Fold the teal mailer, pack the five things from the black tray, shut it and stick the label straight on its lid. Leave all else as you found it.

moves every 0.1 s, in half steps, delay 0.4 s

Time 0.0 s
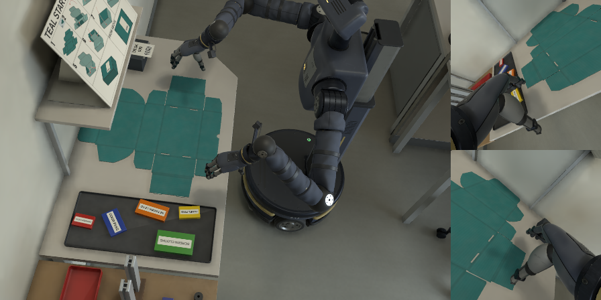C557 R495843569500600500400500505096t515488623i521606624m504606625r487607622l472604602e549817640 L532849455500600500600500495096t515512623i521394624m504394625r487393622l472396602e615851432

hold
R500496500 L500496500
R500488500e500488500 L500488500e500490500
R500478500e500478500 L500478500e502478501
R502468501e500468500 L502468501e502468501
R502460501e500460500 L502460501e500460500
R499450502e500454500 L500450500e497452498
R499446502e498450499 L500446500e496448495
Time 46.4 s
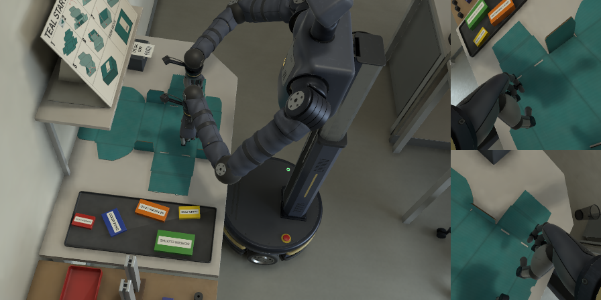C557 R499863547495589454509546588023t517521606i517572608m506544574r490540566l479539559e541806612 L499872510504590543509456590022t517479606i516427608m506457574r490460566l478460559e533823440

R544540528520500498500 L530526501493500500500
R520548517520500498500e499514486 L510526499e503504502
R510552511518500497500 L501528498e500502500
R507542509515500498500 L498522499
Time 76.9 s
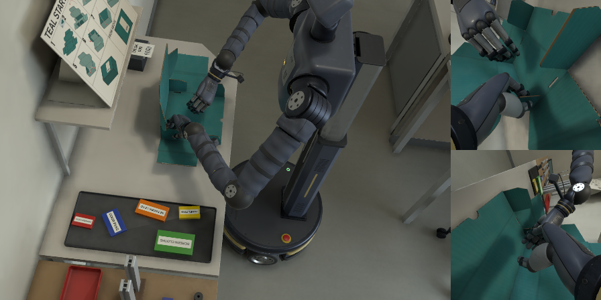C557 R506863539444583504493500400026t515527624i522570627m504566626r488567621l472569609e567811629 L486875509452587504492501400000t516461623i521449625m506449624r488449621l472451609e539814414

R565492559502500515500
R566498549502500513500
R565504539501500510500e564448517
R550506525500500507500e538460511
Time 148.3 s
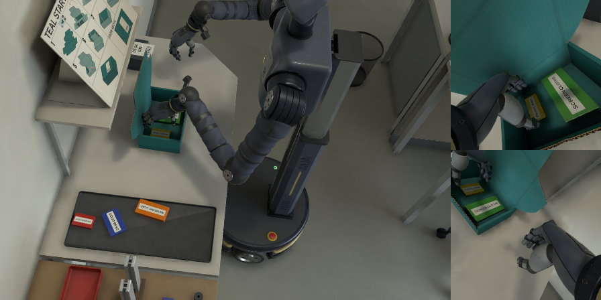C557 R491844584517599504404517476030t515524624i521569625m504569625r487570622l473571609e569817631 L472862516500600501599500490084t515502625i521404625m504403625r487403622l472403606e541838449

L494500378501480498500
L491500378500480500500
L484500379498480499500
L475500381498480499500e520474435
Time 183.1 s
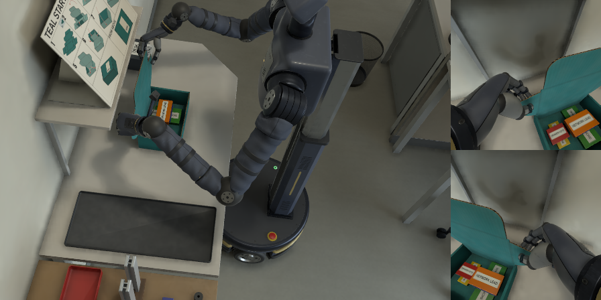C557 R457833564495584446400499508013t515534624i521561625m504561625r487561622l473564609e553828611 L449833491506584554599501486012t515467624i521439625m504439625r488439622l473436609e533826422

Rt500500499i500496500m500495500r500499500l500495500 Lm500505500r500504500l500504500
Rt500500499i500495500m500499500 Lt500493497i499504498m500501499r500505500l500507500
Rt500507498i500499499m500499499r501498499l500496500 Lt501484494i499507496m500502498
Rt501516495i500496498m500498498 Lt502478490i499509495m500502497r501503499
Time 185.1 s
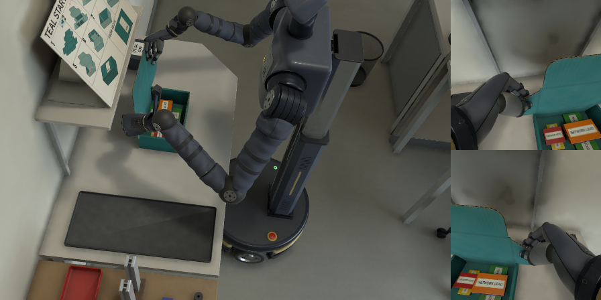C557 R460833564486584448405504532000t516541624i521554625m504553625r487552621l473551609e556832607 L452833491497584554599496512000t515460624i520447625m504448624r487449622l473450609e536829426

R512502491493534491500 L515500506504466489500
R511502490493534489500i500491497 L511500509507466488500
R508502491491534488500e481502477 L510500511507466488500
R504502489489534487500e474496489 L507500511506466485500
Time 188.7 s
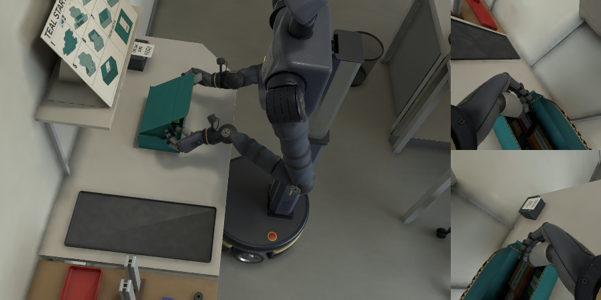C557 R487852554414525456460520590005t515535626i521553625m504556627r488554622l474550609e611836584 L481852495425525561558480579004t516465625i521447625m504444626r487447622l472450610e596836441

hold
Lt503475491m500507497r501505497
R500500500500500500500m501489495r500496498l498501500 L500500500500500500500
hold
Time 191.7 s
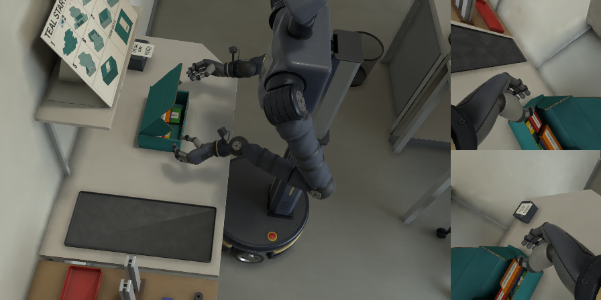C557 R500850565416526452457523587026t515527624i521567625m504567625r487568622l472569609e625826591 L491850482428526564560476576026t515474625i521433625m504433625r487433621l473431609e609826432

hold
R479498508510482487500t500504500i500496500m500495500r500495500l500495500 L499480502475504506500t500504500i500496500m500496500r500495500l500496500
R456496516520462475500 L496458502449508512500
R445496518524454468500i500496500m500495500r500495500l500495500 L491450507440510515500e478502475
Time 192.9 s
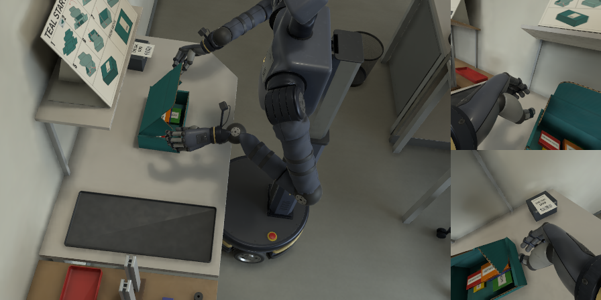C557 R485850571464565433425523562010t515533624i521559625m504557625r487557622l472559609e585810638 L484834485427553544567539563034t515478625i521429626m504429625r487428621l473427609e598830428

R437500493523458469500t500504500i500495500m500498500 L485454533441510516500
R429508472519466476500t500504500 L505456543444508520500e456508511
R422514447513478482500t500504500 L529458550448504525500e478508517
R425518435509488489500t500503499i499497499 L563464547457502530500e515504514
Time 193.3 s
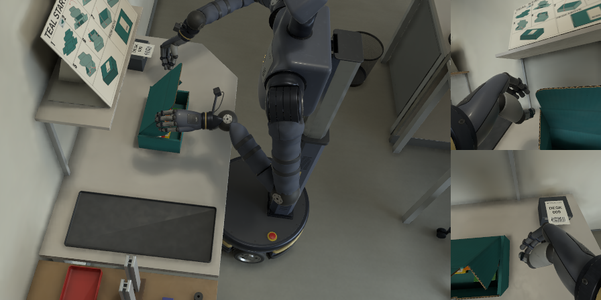C557 R474850574503581442414532540000t515537624i521554625m504551625r487551622l472554609e562801642 L476824491423559524564569534034t515478625i521429626m504429625r487428621l473427609e581836429

R432518430506494494500t501510497i499494498m500498499 L584474543468500530500e539500509
R449522421502498497500t501510496 L568488554483500520500
R463524413501500498500t500504499i500497499m500499500 L536500573494500510500
R477526410 L512506589
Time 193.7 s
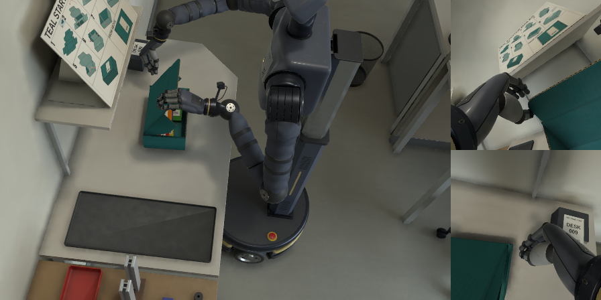C557 R459853567529584455414544526000t515540625i521552626m504550625r487551622l472553609e538804629 L479814500414551503551586499034t514478625i521429626m504429625r487428621l473427609e572838432

R488528407502502501500 L502508590t502500500
R493526405t501503499m500500499 L501506557
R497524407 L503502518
R500524421 L500500500t503499500
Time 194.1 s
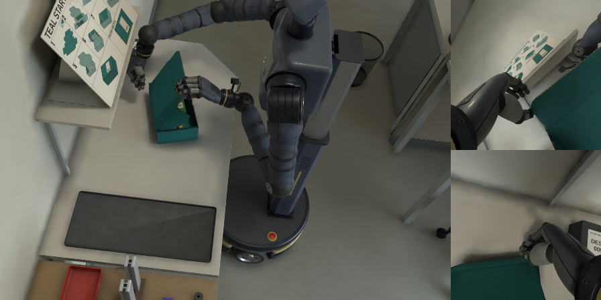C557 R449858549533584457415546524000t515542624i521551626m504550625r487551622l472553609e522806611 L491812513408540497540591488034t514478624i521429626m504429625r487428621l473427609e578840440

R503522444 Lt500499500
R503514472
Lt499500500
hold
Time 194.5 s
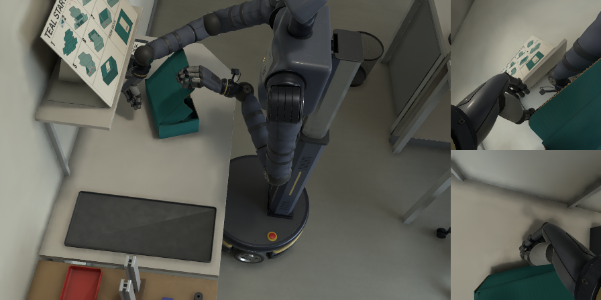C557 R447863529533584457415546525000t515541624i521551626m504550625r487551622l472553609e517810596 L491812523408540497540591488034t516478625i521429626m504429625r487428621l473427609e577842452

hold
Le493500496
Le467500485
Le442500477
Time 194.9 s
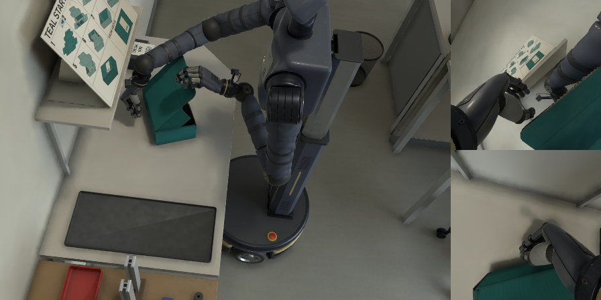C557 R448866524532584457415546525000t515541624i521551626m504550625r487551622l472553609e516811590 L491812523408540498540591488034t515477624i521429626m504429625r487428621l473427609e577842451

Le431500475
Le429496479
Le430492481
L502500504502498501500e437492493
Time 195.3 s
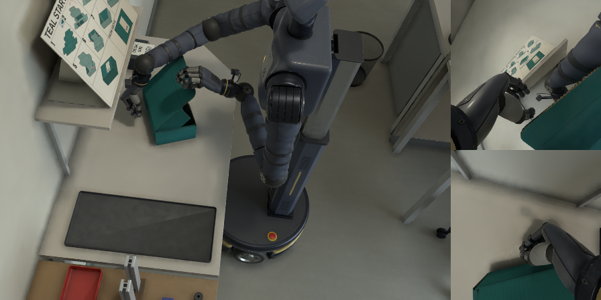C557 R448866524532584457415545525000t515541624i521551626m504550625r487551622l472553609e516811590 L491812523408540498540591488034t515478624i521429626m504429625r487428621l473427609e574842450

L518500520505486503500e476504541
L535498539509472505500e516514591
L544496552509466508500e532510610
L544498552509468508500e517500605
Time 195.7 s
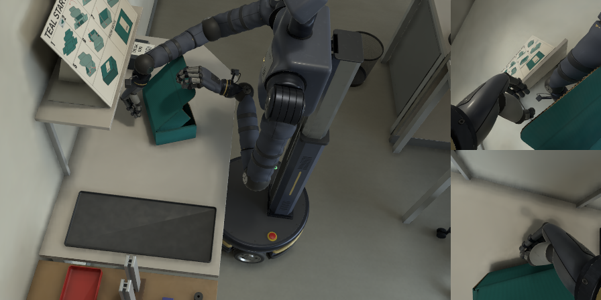C557 R448866524532584457415545525000t515541624i521551626m504550625r487551622l472553609e516811590 L491812523408540498540591489034t515478624i521429626m504429625r487428621l473427609e559841445

L532512544509474505500e492494584
L514528536507480504500e478490561
L496540523e470490531
L482546510500496500500e477496507
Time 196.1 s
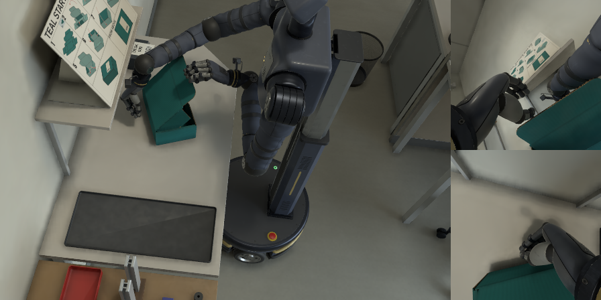C557 R448866524532584457415545525000t515541624i521551626m504550625r487551622l472553609e516811590 L499812531408536481536593502034t515478624i521429626m504429625r487428621l473427609e558843460

L473544498e485500494
L472538493
Rt500503499 L481522493
hold
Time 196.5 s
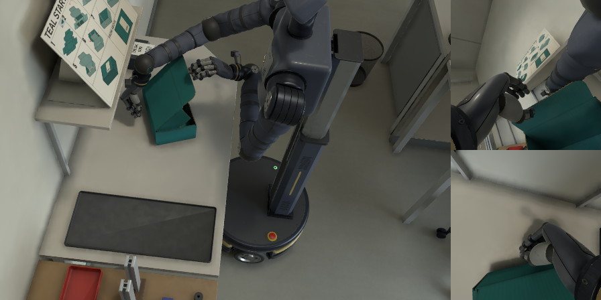C557 R448866524532584457415545525000t515541624i521551626m504550625r487551622l472553609e516811590 L501819537410534472532594510034t515478624i521429626m504429625r487428621l473427609e555841474

L500500500
hold
hold
hold
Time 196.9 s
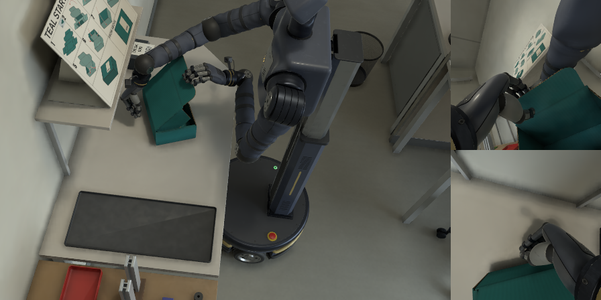C557 R448866524532584457415545525000t515541624i521551626m504550625r487551622l472553609e516811590 L496825536410534471532594510034t515478624i521429626m504429625r487428621l473427609e552841472

Lt500495500i500505500m500505500r500504500l500505500
hold
Lt500495500i500506500m500505500r500504500l500505500
Rt501504499 Lt500495500i500506500m500505500r500504500l500505500
Lt500496500i500506500m500505500r500504500l500505500
Lt500496500i500506500m500505500r500504500l500504500
Lt500496500i500506500m500505500r500504500
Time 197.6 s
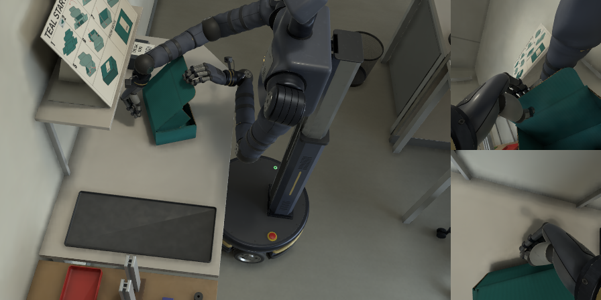C557 R448866524532584457415545525000t515541624i521551626m504550625r487551622l472553609e516811590 L496825536410534471533594510027t515474624i521432626m504432625r487431621l473430609e552841472

Rt500503499 Lt500495500i500506500m500505500r500504500l500499500
Lt500495500i500506500m500505500r500504500
Lt500495500i500502500m500505500r500504500
Lt500495500i500501499m500505500r500504500
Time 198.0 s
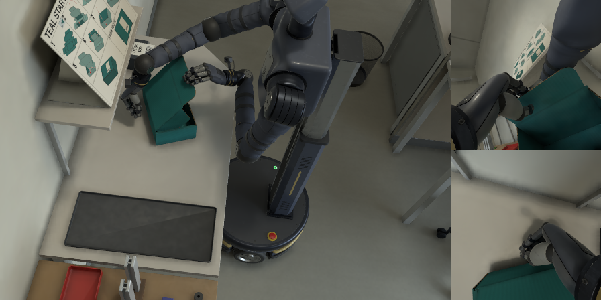C557 R448866524532584457415545525000t515542624i521551626m504550625r487551622l472553609e516811590 L496825536410534471533594510016t515469624i521439626m504438625r487435621l472435609e552841472

Lt500495500m500505500r500504500
Lm500500499r500504500
Lt501486494i499509497m500505497r500509500
Lt503472486i498517494m501509495r501504499l500501500
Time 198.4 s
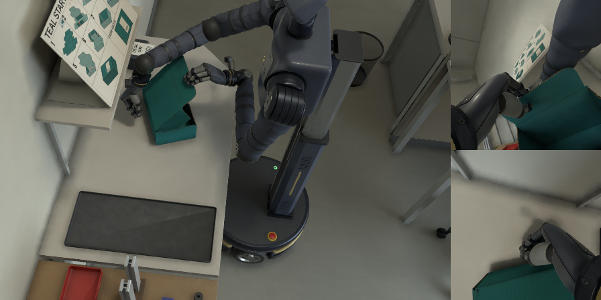C557 R448866524532584457415545525000t515541624i521551626m504550625r487551622l472553609e516811590 L496825536410534471533594510005t515464625i521444626m504444626r487440621l473434609e552841472

Rt501503499 Lt505463478i498522490m501513493r501507497l500502500
Lr502508496
Lr501507497
Ll500501500
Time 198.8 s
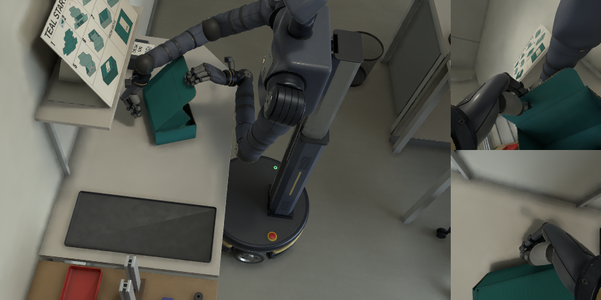C557 R448866524532584457415545525000t515541624i521551626m504550625r487551622l472553609e516811590 L496825537411534471533594510001t515461625i521445625m504445626r487444622l472434609e552841472

L502498501t505465480i498521490l500501500
hold
hold
Lm500512494l500501500
hold
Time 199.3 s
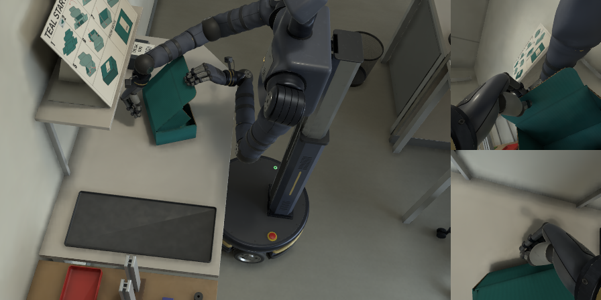C557 R448866524532584457415545525000t515541624i521551626m504550625r487551622l472553609e516811590 L496825536411534471533594510000t516459623i521447625m505446625r487445622l472437609e552841472

L501498498502502501500
L498498492502506501500
L499500483499510502500r501507497l501501500
L496500475499514502500
L493500468502516501500
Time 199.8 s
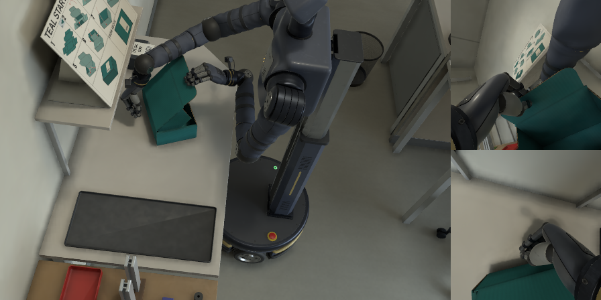C557 R448866524532584457415545525000t515541624i521551626m504550625r487551622l472553609e516811590 L496825537411535471533594510000t515459624i521447625m503446625r487445622l472438609e552841472

L491500464502520501500
L491500464501522503500
L491500464501520503500
L491500464500520500500
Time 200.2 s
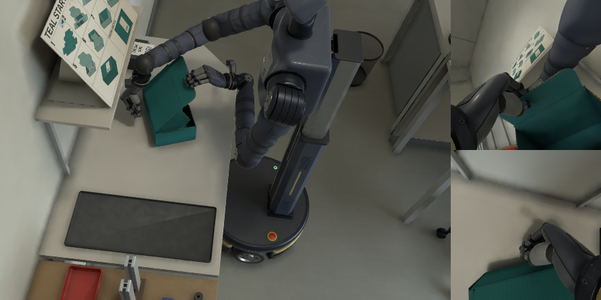C557 R448866524532584457415545525000t515541624i521551626m504550625r487551622l472553609e516811590 L495825534409534478534594507000t515459624i521447625m503447625r487446622l473439609e551842465

L490500466500520500500
L490500466502520501500
L491500472502518501500
L493500477501514503500
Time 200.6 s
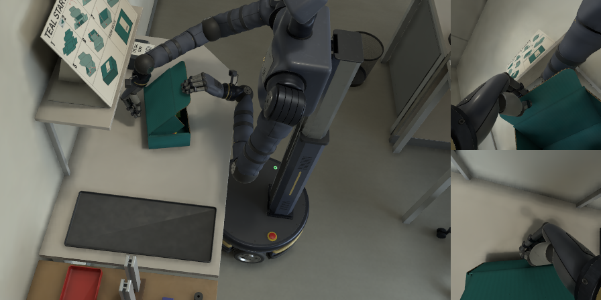C557 R448866524532584457415545525000t515541624i521551626m504550625r487551622l472553609e516811590 L493825527406534492534594502000t515459624i521447625m503447625r487446621l473439609e548841450

L494500483501510503500e484482465
L495500488502508501500
L497498493
hold
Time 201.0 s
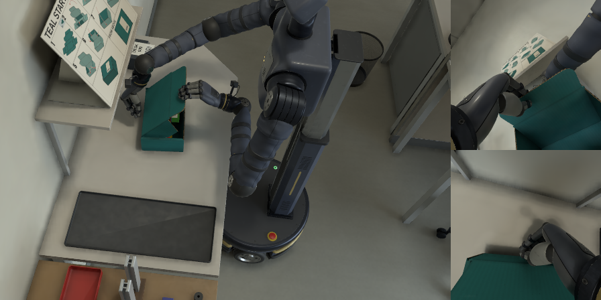C557 R448866524532584457415545525000t515541624i521551626m504550625r487551622l472553609e516811590 L491825520407535506535594497000t515459624i521446625m503447625r487446621l473439609e545836435

hold
R502502492500496500500 L500500500
R505502484500494500500 L500502500501498503500
R507502481500492500500 L501506498502494513500
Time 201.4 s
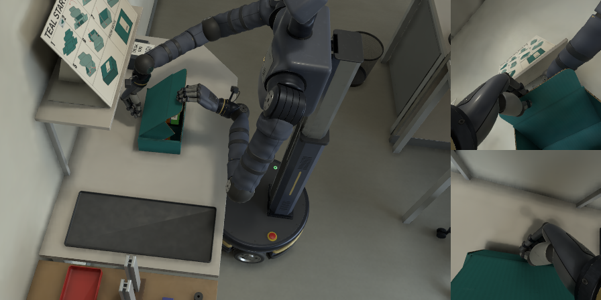C557 R448866524532584457415545525000t515541624i521551626m504550625r487551622l472553609e516811590 L490825518407534512534594495000t515459624i521446625m503447625r487446621l473439609e543834429

R507504481500492500500e497496493 L501512498503492523500t504466481i498522489m502510495l500501500
R504502489 L505520499504494528500
L510524499503498530500
L513534498502500532500
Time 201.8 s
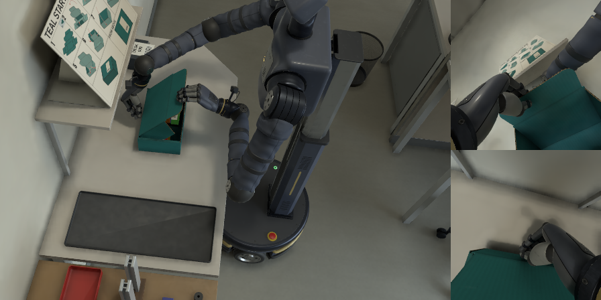C557 R448866522533584458414545523000t515541624i521551626m504550625r487551622l472553609e516811589 L490825518407534511533594495000t515459624i521446625m503447625r487446621l473439609e543834429

L510540499503500530500
Rt500504498i499495498m500498499 L491538499502500520500
Rt501511495i499491496m501496498 L468534502
Rt502515493i498486494m501494497r501496498 L457536502
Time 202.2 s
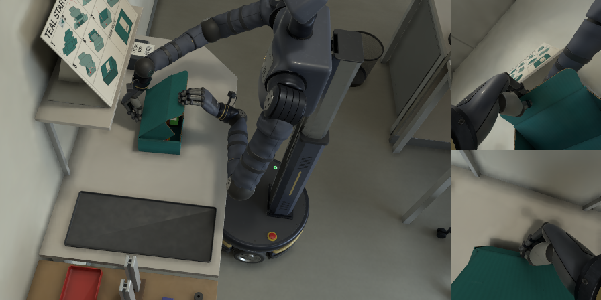C557 R449866520535585459413545520000t515543624i521552626m504550625r487551622l472553609e515810588 L492828517401515508515599498000t515459624i521447625m505447625r487445622l473439609e543835432

Rm501495498 L457536502
L470524503
L483516501
L488512500500500496500
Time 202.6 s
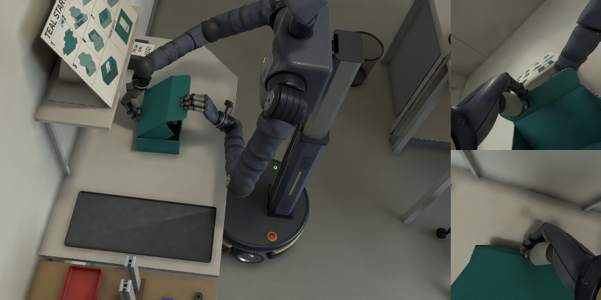C557 R449866520534585459413545520000t515547622i521554626m504550625r487553623l472553609e515810588 L492834517400499508499600500000t515457623i521446626m505446626r487445622l473440609e543836436

Rl500499500
hold
Rt502512495i500486495r501496498 Lt505469483i498520490m499510495l500501500
Rt502509496i500487495m500496498 L488512500t503476489i498516493m499508497r501504498
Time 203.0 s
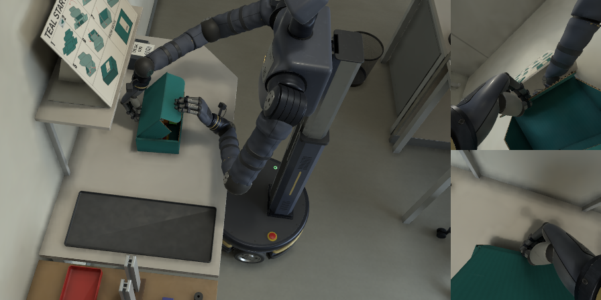C557 R449866520534585459413545520000t515547622i520554626m504550625r487553622l472553609e515810588 L488837517400497508497600500000t515459624i521446625m505445625r488446621l473440609e541836438

R503500499t501508497i500488496m500497498 L488512497498498492500t503481492i499513494m499507498
R492480498t501507498i499489496m500497499r500497499 Lt503484494i500512495m500506498r500503498
R484454495500498500500t501506498i499490496 Lt503487495i501511496m500505498r500502499
R505434496t501506498m500498499 Lt502488496i499509497
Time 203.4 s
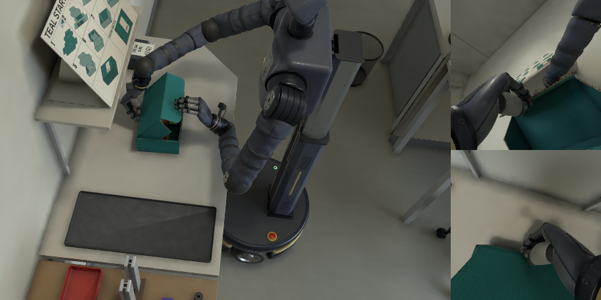C557 R449866520534585459413545520000t515547622i521554626m504550625r487553622l472553609e515810588 L488837517400497508497600501000t515459624i521447625m504445625r488446621l473440609e541836438

R533428499m500496499l500499500 Lt502490497m501505498r500501499
R549430504t501504498i499493497m500499499l500500499 L494506499t502490497i500508497
R552436503t501505498i498492497m500499499e505490535 Lt502491497
R548446501t501506498m500499499l500501500 Li500507498m500504499r500499500
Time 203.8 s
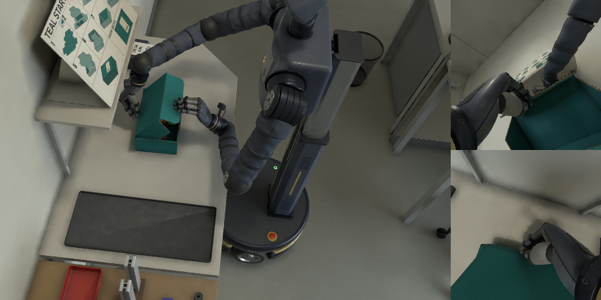C557 R447859519535585460413545519000t515546623i522553626m504550625r487554623l472553609e513808588 L487838517400498508498600500000t515460624i521446625m504445626r487446621l473441609e541836438

R543458498499500497500 Lt501491497i499506498
R529478498
Rt501502499i500494498m500499499 Lr500499501l499499500
Rt501499500i500496499m501500500r500497498 Lt501491497
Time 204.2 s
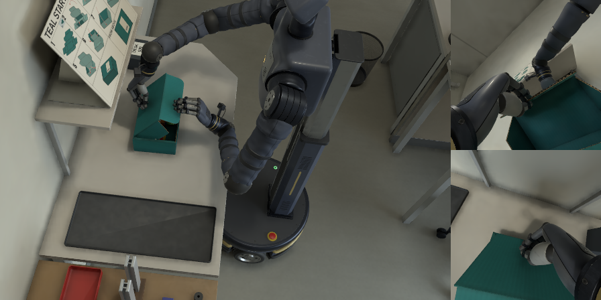C557 R457844520534585460412544519000t515545623i521553626m504549625r487552622l473552608e514806595 L487838517400499508499600500000t515461624i522447625m504445626r487447620l473441609e541836438

hold
L493502500t501493498i500504498m500503499
R500504500r501497499 L498502503501496498500t500498500i500502500m500501500
R498502499r501498499 L503504507501492498500t500501500i500499500m500499500r500499500
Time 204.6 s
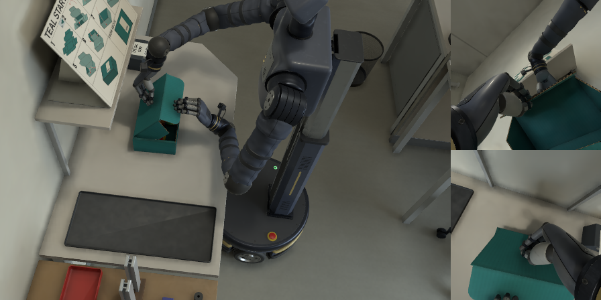C557 R462839519534585459412544519000t515545623i521553626m504549625r487555623l473553609e515805598 L487839517400499508499600500000t515461624i521447625m504446626r487445621l473440609e541836438

L503510507t500502500i500498500m500498500r500498500l500498500
R500502500 L502518504498498499500t500503499i500497499m500497499r500496500l500496500
L500524500t500505500i500496500m500496500r500495500l500495500
R501502498i500497499 L496528500t500512500i500488499m500487499r500488500l500490500
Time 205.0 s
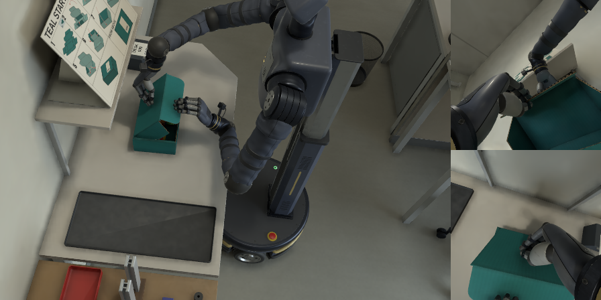C557 R462839519535585460413545519000t515543623i521553626m505549625r487554622l473553609e515805598 L487839517400499506499600501002t515462625i521446626m504445626r487445621l472440609e542836439

L490530501500500496500i499486499m500488499l500490500
Rt500500499 L486528501500500493500i499488498m501489498l500495500
L488526500500500488500i499494499m501494498r500497500l500499500
R503502499 L490522501499500483500
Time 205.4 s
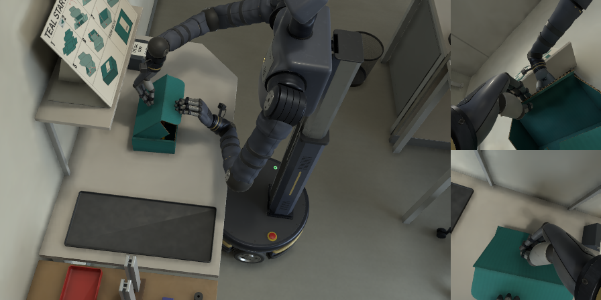C557 R462840519535584459413545519000t515543623i521553626m505549625r488553621l473553609e515806598 L488842518400499504499600500012t515466624i521440626m504439627r487440621l472435609e543837441

R504504500 L493518500498500476500m500500499
R506506501 L496516500500500469500i500502501m499504501e506498482
R509508501 L498516499499500467500i501503501m499505501
R512510500 L502514501498500464500i501504501m500506501
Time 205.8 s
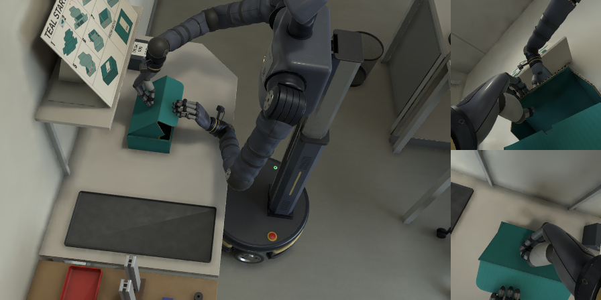C557 R462840519535584459413545519000t515543623i522552626m505549625r488553621l473553609e515806598 L486848518400505504505600500035t515475624i520425624m505425624r487429621l472428609e544838443

R512512500 L507514500497500461500i501504500m500506500
R513514498 L510514499498500464500i500504500m500505500
R513514498 L512514500498500464500m500505500
R512516500 L513514498498500464500i500501500
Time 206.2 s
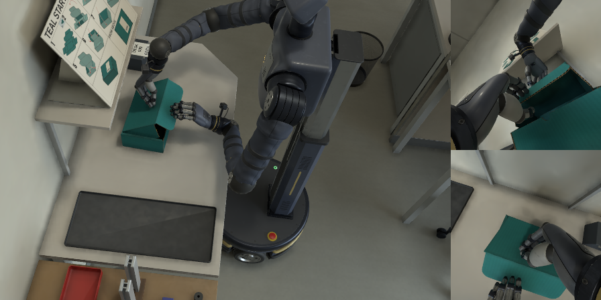C557 R464841519535584459413545519000t515543622i522552626m505549625r488553621l473553609e515807598 L485853518404528504528596499034t515476624i521427625m504427625r487430621l473428609e545838440

R511516502 L514512499499500467500
R512516500 L513512501500500472500e506498494
R512516500 L512512500499500478500
R510516499 L509512501499500486500m500501499
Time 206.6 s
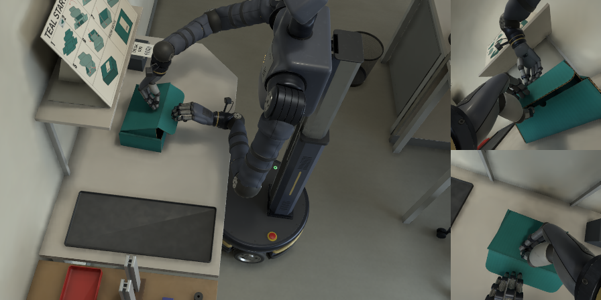C557 R467844519535584459413545519000t515543622i522552626m505549625r488553621l473553609e517808599 L488857518416554503554584497030t515476624i521431625m504431626r487430621l473428609e549838436

L504510500500500493500
Lm500499500
L500500500m500498500
Lm500498500
